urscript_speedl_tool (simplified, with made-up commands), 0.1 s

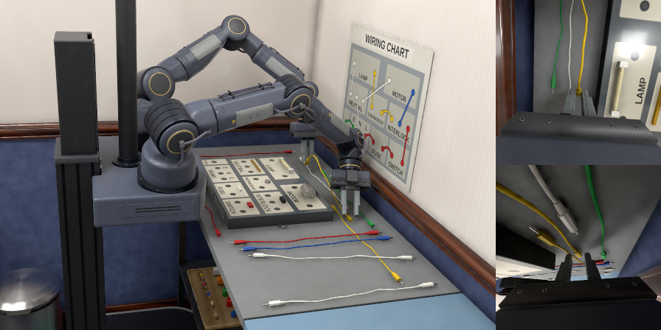R 335 726 1497, -2 73 -68, 100 0 -3, 24. L 239 690 1824, 6 98 -20, -96 0 -28, 11. Base. Camera 750, 2 37 93, 100 -6 0

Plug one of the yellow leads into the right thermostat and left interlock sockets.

right: speedl(in_tool([0.021, -0.005, 0.021, 0.00, 0.00, 0.00]), a=5)
right: rq_move(200)
left: speedl(in_tool([0.000, 0.000, 0.000, 0.00, 0.00, 0.00]), a=5)
left: rq_move(255)
set_base([0.000, 0.000, 0.00])
